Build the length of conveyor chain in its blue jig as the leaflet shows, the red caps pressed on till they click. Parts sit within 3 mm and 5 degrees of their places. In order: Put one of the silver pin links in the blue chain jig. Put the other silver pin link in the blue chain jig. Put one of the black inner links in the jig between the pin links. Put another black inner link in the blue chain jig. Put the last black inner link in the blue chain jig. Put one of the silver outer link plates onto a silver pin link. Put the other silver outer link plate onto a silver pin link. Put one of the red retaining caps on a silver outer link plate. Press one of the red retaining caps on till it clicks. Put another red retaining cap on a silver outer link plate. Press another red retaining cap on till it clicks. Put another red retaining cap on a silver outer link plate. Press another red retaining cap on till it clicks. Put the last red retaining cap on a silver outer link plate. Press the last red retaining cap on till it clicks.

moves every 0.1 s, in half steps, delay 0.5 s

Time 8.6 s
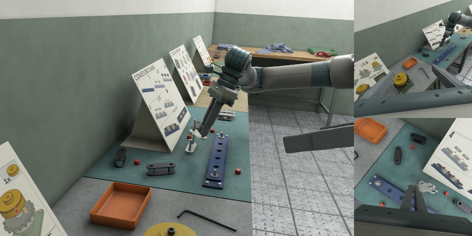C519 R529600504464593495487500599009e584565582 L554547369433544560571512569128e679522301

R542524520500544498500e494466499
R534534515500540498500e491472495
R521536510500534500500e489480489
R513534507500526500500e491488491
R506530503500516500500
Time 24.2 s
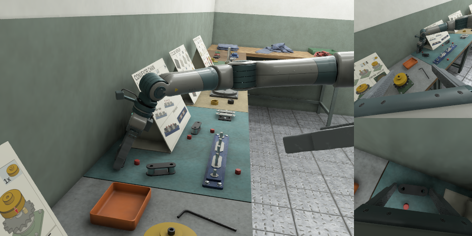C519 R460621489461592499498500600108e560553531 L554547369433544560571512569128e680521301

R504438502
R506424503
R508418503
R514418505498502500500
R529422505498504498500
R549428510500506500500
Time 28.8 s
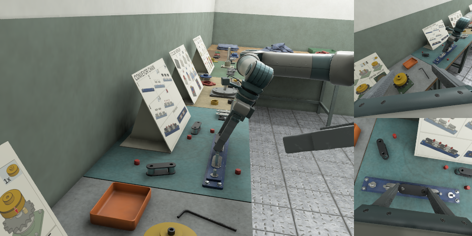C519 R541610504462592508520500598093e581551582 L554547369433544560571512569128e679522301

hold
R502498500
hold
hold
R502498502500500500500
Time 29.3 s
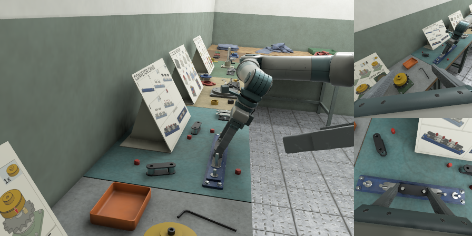C519 R541616504462592508520500598093e581554582 L554547369433544560571512569128e679522301

R502500502500500500514
hold
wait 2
R502496502
R502486502
R502474502
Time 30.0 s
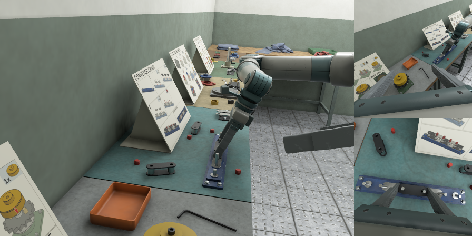C519 R541616504462592508520500598106e581555582 L554547369433544560571512569128e679522301

R502450502e496462502
R501434510
R494432541500502498500
R485446574500504498500
R477466604500504498500
R475484619500504498500
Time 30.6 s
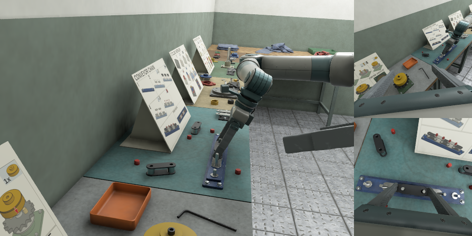C519 R541614504462592508520500598107e581554582 L554547369433544560571512569128e679522301

R471494625500506498500
R471498625500506498500e577496569
R471500625500506498500e574494562
R473498627500506498500e574492558
R473498625
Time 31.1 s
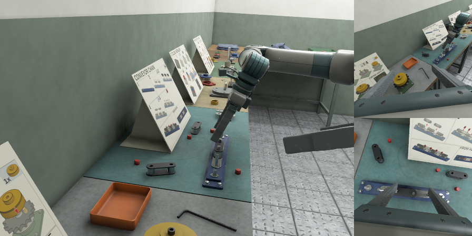C519 R538602516463593508522500598107e590545593 L554547369433544560571512569128e679522301

R473498621498504498500
R476498611500504498500
R479500598
R483508578500504500500
R487518557
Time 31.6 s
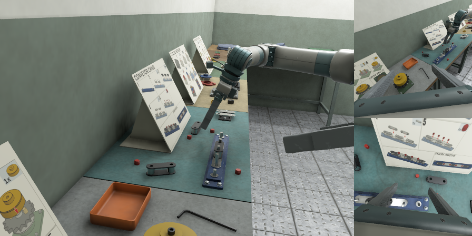C519 R532602542465593509525500597107e606544606 L554547369433544560571512569128e679523301

R493524533
R497522516
hold
R502504502
hold
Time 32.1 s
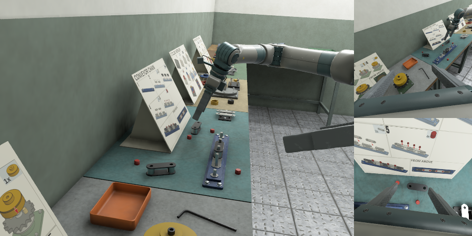C519 R527602562467594509528500596107e614545611 L554547370433544560571512569128e679523301

hold
hold
hold
R502500500
hold
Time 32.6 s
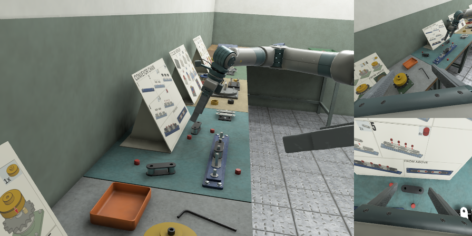C519 R526606567467594510528500596107e615547612 L554547370433544560571512569128e679523301

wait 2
R502506500500500500507
R502518500
R502538500
R502552502e500518498
R502558502
R502552502
R502540500
R502526500
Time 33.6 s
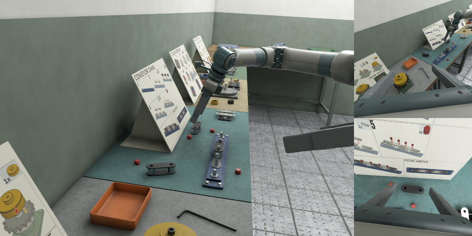C519 R526608567467594510528500596114e615547612 L554547370433544560571512569128e679523301

R502514500
hold
hold
hold
R502498502500500500472
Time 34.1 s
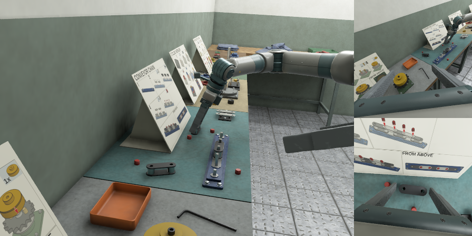C519 R526619567467594510528500596114e616552612 L554547370433544560571512569128e679522301

hold
hold
hold
R502496500
R502488500
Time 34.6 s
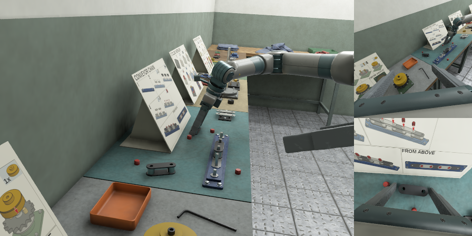C519 R526621567467594510528500596102e616552612 L554547370433544560571512569128e679522301

R502476500500500500490
R502452498500498500500
R507432491
R520414474500496500500
R532412455500494500500
R548428431500494500500e490466497
R558450414500494500500e483472493
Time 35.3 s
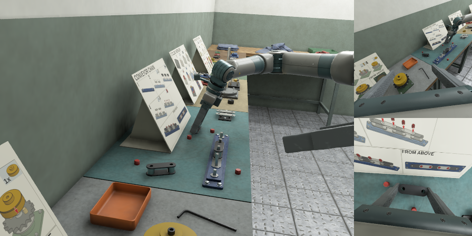C519 R526619567467594510528500596093e616552612 L554547370433544560571512569128e679522301

R568474403500494500500
R568488403500492500500
R562496410
R555498423
R546502436498496498500
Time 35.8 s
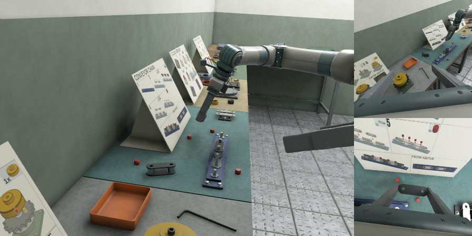C519 R533602556466594509525500597093e614544611 L554547370433544560571512569128e679523301

R536504453
R523508470
R511512487
hold
hold
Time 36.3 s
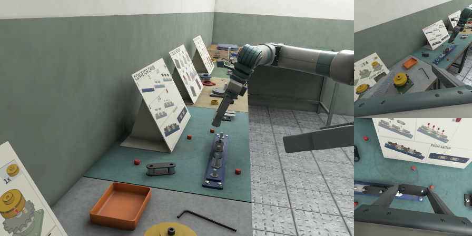C519 R544601539466594508521500598093e609544609 L554547370433544560571512569128e679523301

hold
hold
hold
hold
hold
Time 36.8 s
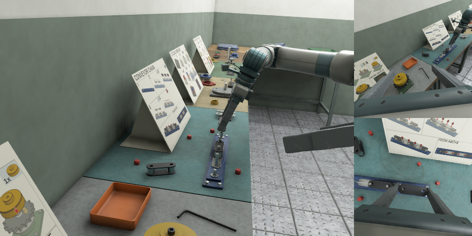C519 R547603534467594507520500598093e606545607 L554547370433544560571512569128e679523301

R504502500
R504506500502500502500
R504510500
R504514500
R502524502
R502532502
R502538502
R502536500
R502530500e502516500
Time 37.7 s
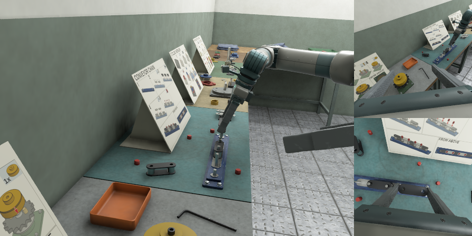C519 R547605534466594507520500598093e606546606 L554547370433544560571512569128e679523301

R502524500e502510500
R504518500e502502502
R502512500e502502504
Re500504500
hold
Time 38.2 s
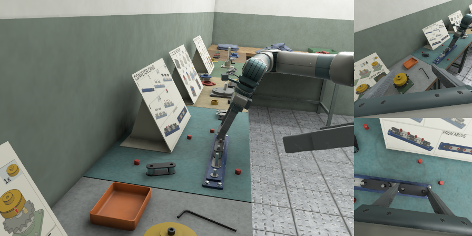C519 R547612534466594507520500598093e606550606 L554547370433544560571512569128e679523301

hold
hold
hold
R502500502500500500514
hold
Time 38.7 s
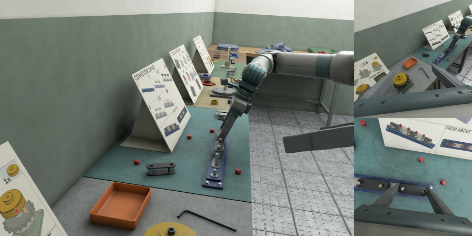C519 R547616534466594507520500598093e607552606 L554547370433544560571512569128e679522301

hold
hold
R502492500
R504480500
R502458498
R500434496500498500500
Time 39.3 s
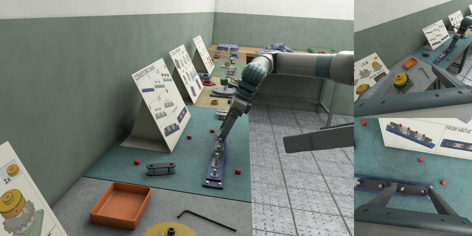C519 R547616534466594507520500598107e607552606 L554547369433544560571512569128e679522301

R482426480500492500500
R457438450500488500500e447466465
R433460422500484502500e422474443
R419480405500480502500
R415492399500478502500
R414496397500478502500
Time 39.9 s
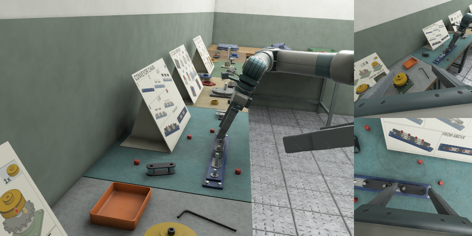C519 R547607533466594507519500598107e605547606 L554547370433544560571512569128e679522301

R414498397498476502500
R414498397498476502500
R412498398498476504500e434502410
R412498398498476504500e437498407
R413498400498476504500e441498403
